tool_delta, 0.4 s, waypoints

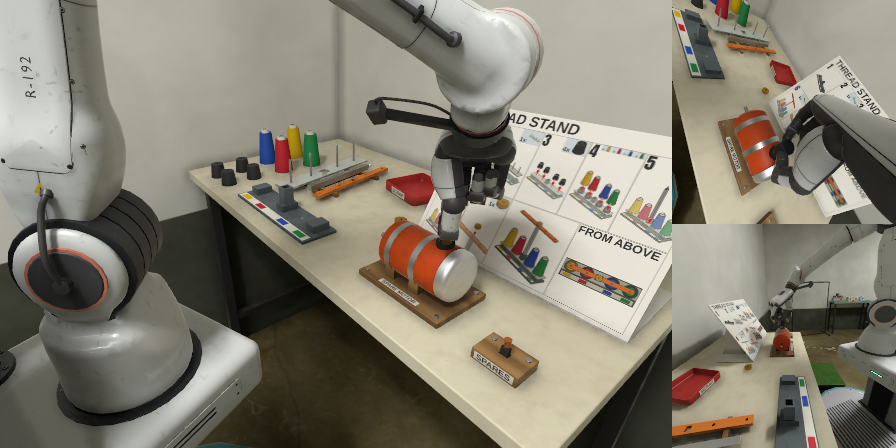R 169 298 551, 2 100 -1, 27 0 96, 10, tips 23 44 154, 25 87 157, 9 64 89, -15 61 79, -31 59 72. Base. Camera 431, -1 46 89, 100 1 0

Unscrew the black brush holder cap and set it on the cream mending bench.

R500499501499502405490t500516493i504479489m500500500r500501500l501500500
